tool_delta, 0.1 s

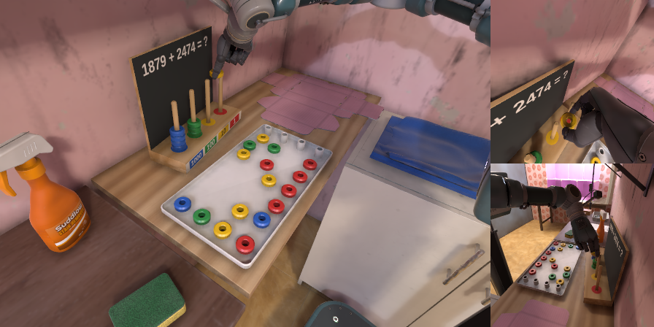R -53 271 675, -37 93 6, 15 0 99, 17, tips 15 24 124, 15 67 125, 7 45 63, -10 43 56, -22 42 51. Camera 457, 4 65 76, 100 -6 0

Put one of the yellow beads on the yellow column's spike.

R505498503500500500485t501512497i502489497m500500500r500500500l500500500
